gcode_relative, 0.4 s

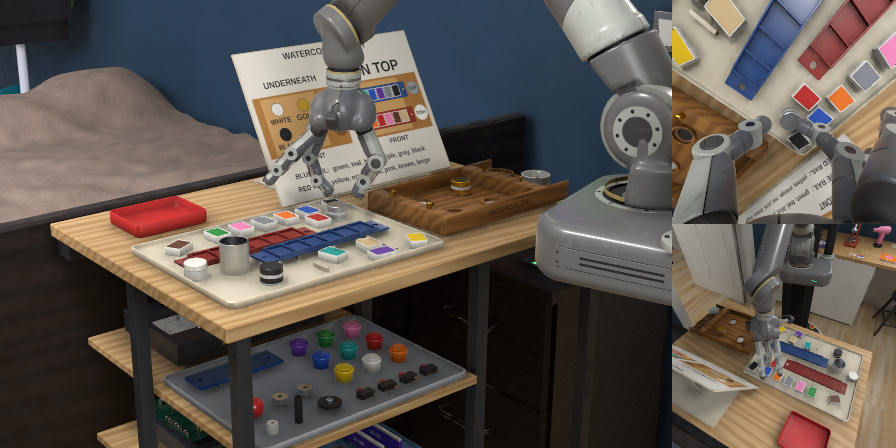R 627 -66 70, 2 1 -100, 94 35 2, 32, tips 0 -29 176, 30 122 159, 0 26 178, -30 123 159. Camera -444 1458 639, 55 -77 -33, -82 -58 -1

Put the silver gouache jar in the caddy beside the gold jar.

G91 G1 X16.7 Y-5.2 Z-0.4 A-0.1 B0.8 C3.0 S22.4
M100 (thumb) 0.0 1.0 -1.0
M100 (index) 0.0 -3.6 3.4
M100 (middle) 0.0 -2.4 -1.4
M100 (ring) 0.0 -2.2 1.4
